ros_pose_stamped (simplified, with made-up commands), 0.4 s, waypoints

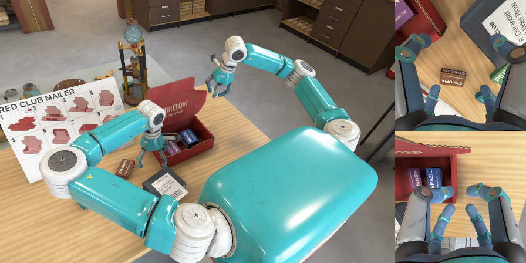R 510 -148 245, 22 10 -97, -71 -66 -23, 27, tips 0 -20 123, 20 0 123, 0 20 123, -20 0 123. L 420 186 127, 1 0 -100, -98 -22 -1, 102, tips 0 58 123, 57 0 124, 0 -57 124, -57 0 123. Base. Camera -119 420 861, 55 -43 -71, -55 -83 8
right_pose: {position: {x: 0.5099, y: -0.1478, z: 0.2447}, orientation: {x: -0.908, y: 0.401, z: -0.080, w: 0.090}}
right_gripper: {position: 0.0273}
right_thumb: {thumb_x: 0.0000, thumb_y: -0.0203, thumb_z: 0.1228}
right_index: {index_x: 0.0204, index_y: 0.0000, index_z: 0.1231}
right_middle: {middle_x: 0.0000, middle_y: 0.0204, middle_z: 0.1229}
right_ring: {ring_x: -0.0204, ring_y: 0.0000, ring_z: 0.1231}
left_pose: {position: {x: 0.4199, y: 0.1856, z: 0.1271}, orientation: {x: -0.780, y: 0.626, z: -0.004, w: 0.003}}
left_gripper: {position: 0.1016}
left_thumb: {thumb_x: 0.0000, thumb_y: 0.0577, thumb_z: 0.1233}
left_index: {index_x: 0.0569, index_y: 0.0000, index_z: 0.1236}
left_middle: {middle_x: 0.0000, middle_y: -0.0573, middle_z: 0.1235}
left_ring: {ring_x: -0.0574, ring_y: 0.0000, ring_z: 0.1232}
base: {forward: 0.0000, left: 0.0000, turn_left: 0.000}

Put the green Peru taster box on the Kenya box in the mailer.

right_pose: {position: {x: 0.5099, y: -0.1480, z: 0.2447}, orientation: {x: -0.908, y: 0.401, z: -0.080, w: 0.090}}
right_gripper: {position: 0.0278}
right_thumb: {thumb_x: 0.0000, thumb_y: -0.0205, thumb_z: 0.1228}
right_index: {index_x: 0.0205, index_y: 0.0000, index_z: 0.1231}
right_middle: {middle_x: 0.0000, middle_y: 0.0207, middle_z: 0.1230}
right_ring: {ring_x: -0.0207, ring_y: 0.0000, ring_z: 0.1233}
left_pose: {position: {x: 0.3614, y: 0.3322, z: 0.0802}, orientation: {x: -0.849, y: 0.529, z: 0.001, w: 0.000}}
left_gripper: {position: 0.1017}
left_thumb: {thumb_x: 0.0000, thumb_y: 0.0579, thumb_z: 0.1233}
left_index: {index_x: 0.0567, index_y: 0.0000, index_z: 0.1235}
left_middle: {middle_x: 0.0000, middle_y: -0.0577, middle_z: 0.1235}
left_ring: {ring_x: -0.0571, ring_y: 0.0000, ring_z: 0.1231}
